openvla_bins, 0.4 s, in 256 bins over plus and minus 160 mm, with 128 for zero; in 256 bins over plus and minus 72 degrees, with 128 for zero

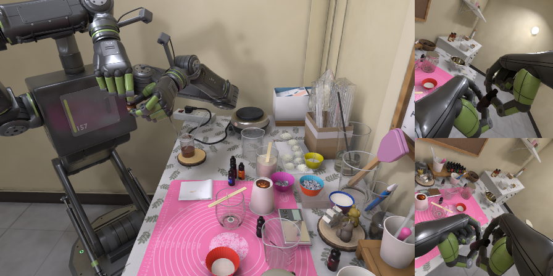R -182 -84 642, 6 86 50, 36 45 -82, 6, tips 16 32 107, 19 60 108, 7 45 63, -10 43 56, -22 42 51. L -186 -62 656, -84 53 -13, -39 -43 81, 6, tips 18 -32 106, 18 -61 108, 6 -44 66, -9 -40 58, -21 -40 53. Camera 550, -7 -87 -49

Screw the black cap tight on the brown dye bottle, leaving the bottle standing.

128 128 129 129 138 133 0 129 134 125 129 123 124 128 128 128 128 128 128 128 128 128 128 128 128 128 128 128 0 128 128 128 128 128 128 128 128 126 128 128 127 128 127 127
